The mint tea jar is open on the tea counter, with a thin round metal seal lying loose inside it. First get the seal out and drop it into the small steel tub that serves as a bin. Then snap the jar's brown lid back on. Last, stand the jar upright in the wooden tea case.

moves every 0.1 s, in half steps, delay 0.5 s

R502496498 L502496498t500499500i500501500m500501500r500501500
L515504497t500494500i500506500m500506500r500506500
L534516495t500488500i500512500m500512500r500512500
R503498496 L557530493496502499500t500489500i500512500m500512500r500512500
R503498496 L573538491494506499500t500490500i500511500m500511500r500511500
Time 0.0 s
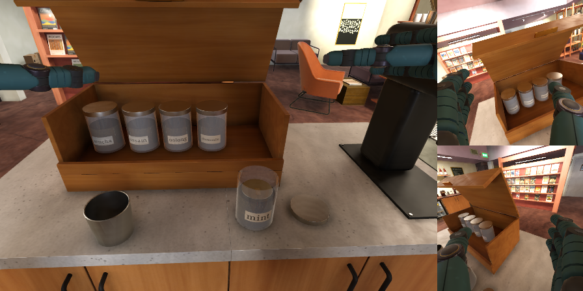C530 R588520396440517578580507560202t500381732i537616735m500616735r463616735e656401290 L413516366519508598594526480202t500620732i537383734m500383734r463383734e441406273

L588546490490510500500t500493500i500511500m500511500r500511500
L596552489484514499500t500494500i500511500m500511500r500511500
L600554488480516498500t500494500i500511500m500511500r500511500e525498526
L602554489480516498500t500493500i500511500m500511500r500511500
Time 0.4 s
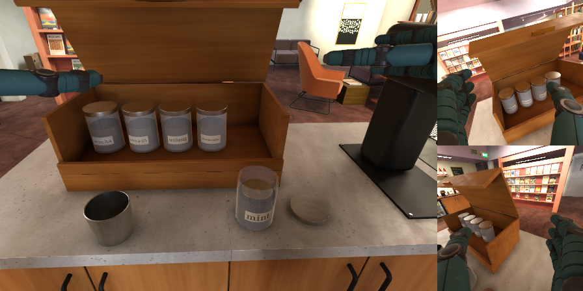C530 R588520396440517578580507560202t500381732i537616735m500616735r463616735e656401290 L419520365520509598594525479187t500609732i537394735m500394735r463394735e442407275

L604554489480516498500t500492500i500511500m500511500r500511500
L604554489480516498500t500492499i500511500m500511500r500511500
L603552487482516498500t500491499i500512500m500512500r500512500
L603552487482516498500t500491499i500505500m500505500r500505500
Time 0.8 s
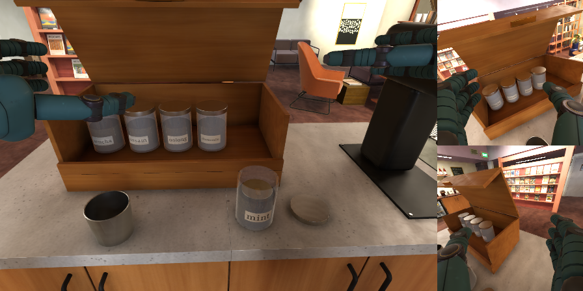C530 R588520396440517578580507560202t500381732i537616735m500616735r463616735e656401290 L440532363527518594593522469166t500602733i537407735m500407735r463407735e445408279

L603554487482516498500t500490500i500505500m500505500r500505500e536510544
L605552487482514498500t500490500
L605552487482514498500t500501500i500501500m500501500r500501500
L603552487482514498500t500495500i500505500m500505500r500505500
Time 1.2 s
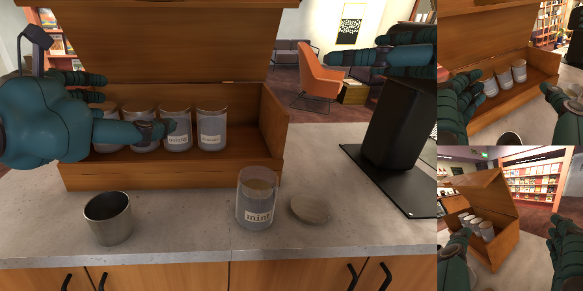C530 R589520396440517578580507560202t500381732i537616735m500616735r463616735e656401290 L462545360537529588589516457143t500592732i537421735m500421735r463421735e449409285

L603550487482514498500t500498500i500501500m500501500r500501500
L603550485484512501500
L597546485487510501500t500490500i500503500m500503500r500503500
L586542487492508500500t500496500i500499500m500499500r500499500
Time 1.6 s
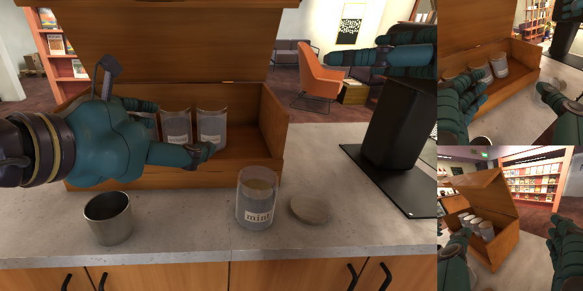C530 R589520396440517578580507560202t500381732i537616735m500616735r463616735e656400290 L485557358546539580585508447130t500583732i537425735m500425735r463425735e456412294

L570534488494504499500t500497500e539534547
R498496498 L555526489
L535514491
hold
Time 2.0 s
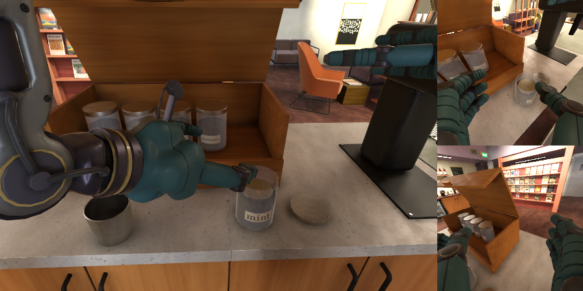C530 R589520396440517578580507560202t500381732i537616735m500616735r463616735e656400290 L507569355552547571580502440126t500580732i537427735m500427735r463427735e465417304

hold
hold
hold
hold
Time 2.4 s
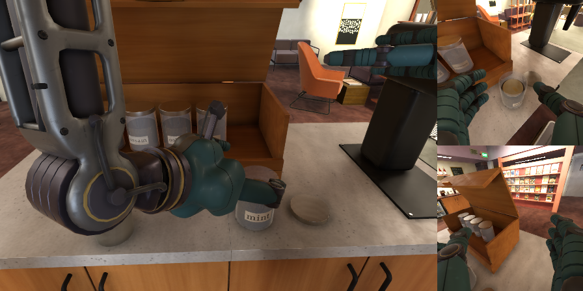C530 R589520396440517578580507560202t500381732i537616735m500616735r463616735e656400290 L519575353553548569579500439123t500577732i537426735m500426735r463426735e471423313

L500496498
L500494498
hold
hold
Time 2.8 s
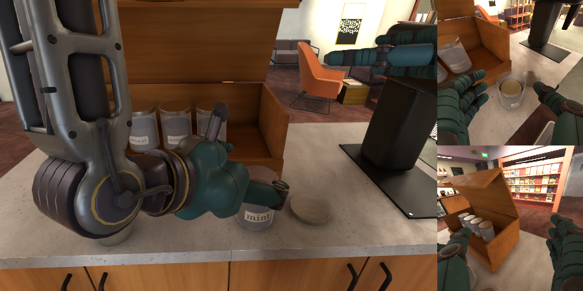C530 R589520396440517578580507560202t500381732i537616735m500616735r463616735e656400290 L519575353554548569579500439123t500577732i537426735m500426735r463426735e471423312

L500500498
L504510503
L507522507
L510536512
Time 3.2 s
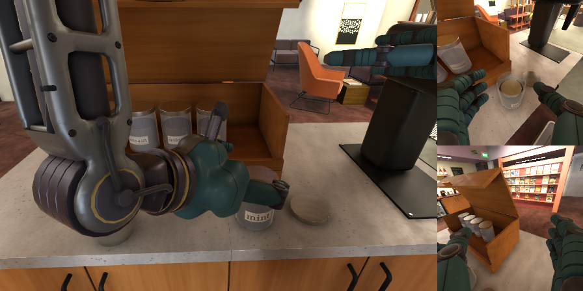C530 R589520396440517578580507560202t500381732i537616735m500616735r463616735e656400290 L519575353554549569579500439123t500577732i537426735m500426735r463426735e471423312

L513544517
L515550517
L515552517
L515548515
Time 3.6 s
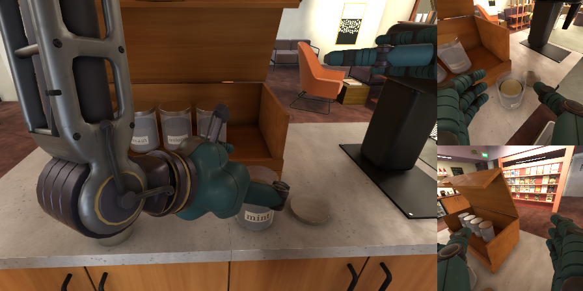C530 R589520396440517578580507560202t500381732i537616735m500616735r463616735e656400290 L520578354554549569579500438123t500577732i537426735m500426735r463426735e472426314

L512540513
L507528507
L505520503
L502508502
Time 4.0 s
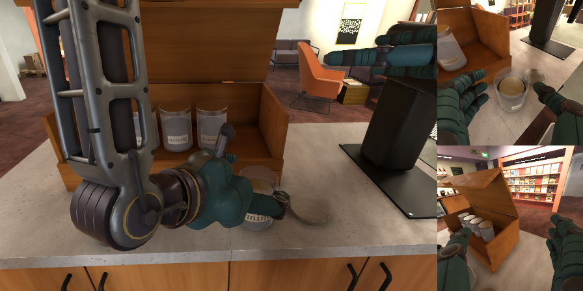C530 R589520396440517578580507560202t500381732i537616735m500616735r463616735e656400290 L523589358554548569579500438123t500577732i537426735m500426735r463426735e474438322

hold
hold
Lt500498500i500503500m500503500r500503500
Lt500492500i500508500m500508500r500508500
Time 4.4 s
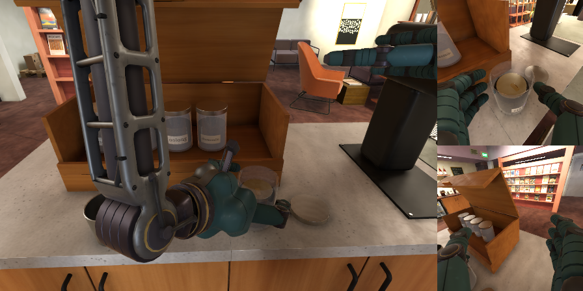C530 R589520396440517578580507560202t500381732i537616735m500616735r463616735e656400290 L526596360554548569579500438123t500577732i537426735m500426735r463426735e475446326

Lt500489500i500512500m500512500r500512500
Lt500489500i500512500m500512500r500512500
Lt500489500i500512500m500512500r500512500
Lt500501500i500512500m500512500r500512500
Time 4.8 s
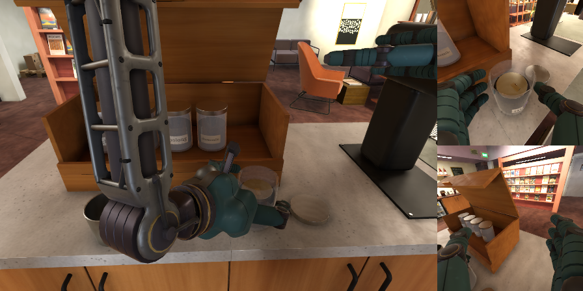C530 R589520396440517578580507560202t500381732i537616735m500616735r463616735e656400290 L526597361554548569579500438123t500577732i537426735m500426735r463426735e475446327

L498498498t500500499i500505500m500505500r500505500
Lt500496500i500499500m500499500r500499500
Lt500484498i500501499m500502499r500501499
Lt500476497i500507499m500508499r500507499
